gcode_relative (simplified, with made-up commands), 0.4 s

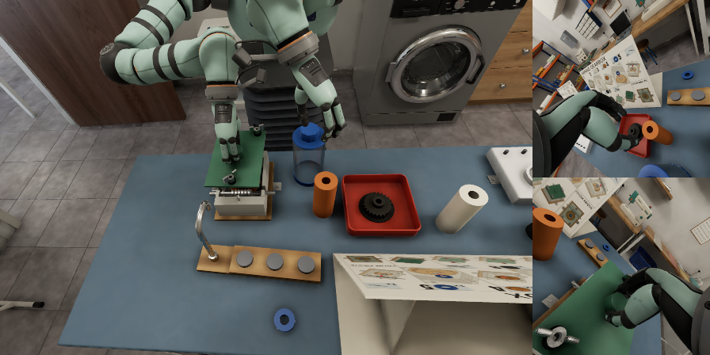R 533 -114 149, 1 0 -100, 100 -7 1, 25, tips 13 17 104, 19 55 106, 4 54 105. L 578 52 253, 0 0 -100, -73 -68 0, 37, tips 12 -15 105, 18 -64 105, 3 -64 105. Base. Camera 940 8 601, -59 -9 -80, -2 99 -10

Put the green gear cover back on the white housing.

T1 G91 G1 X0.5 Y-0.2 Z-26.6 A0.0 B0.0 C0.0 S9.9
T1 M100 (thumb) -0.7 -0.1 0.9
T1 M100 (middle) -0.2 1.1 0.9
T2 G91 G1 X0.0 Y0.0 Z0.0 A0.0 B0.0 C0.0 S37.1
